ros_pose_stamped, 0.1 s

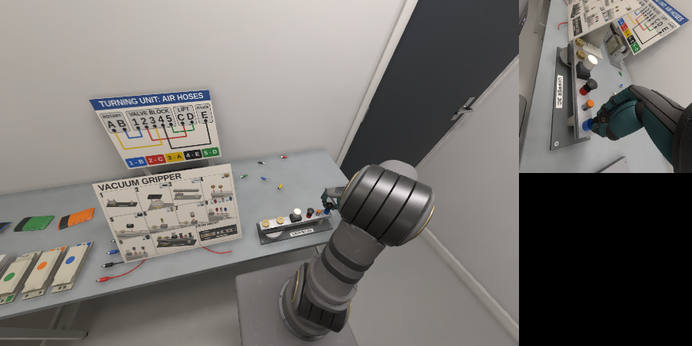R 316 -190 964, 0 0 -100, 69 72 0, 11, tips 13 24 104, 18 48 105, 4 46 105. Base. Camera 18 141 1518, 68 -15 -72, -21 -98 0
pose: {position: {x: 0.3157, y: -0.1895, z: 0.9637}, orientation: {x: 0.372, y: 0.928, z: -0.001, w: 0.001}}
gripper: {position: 0.0107}
thumb: {thumb_x: 0.0127, thumb_y: 0.0237, thumb_z: 0.1045}
index: {index_x: 0.0180, index_y: 0.0478, index_z: 0.1053}
middle: {middle_x: 0.0038, middle_y: 0.0463, middle_z: 0.1053}
base: {forward: 0.0000, left: 0.0000, turn_left: 0.000}

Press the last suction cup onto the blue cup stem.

pose: {position: {x: 0.3164, y: -0.1888, z: 0.9589}, orientation: {x: 0.372, y: 0.928, z: 0.008, w: 0.004}}
gripper: {position: 0.0000}
thumb: {thumb_x: 0.0137, thumb_y: 0.0329, thumb_z: 0.1024}
index: {index_x: 0.0174, index_y: 0.0416, index_z: 0.1031}
middle: {middle_x: 0.0039, middle_y: 0.0439, middle_z: 0.1042}
base: {forward: 0.0000, left: -0.0001, turn_left: 0.000}
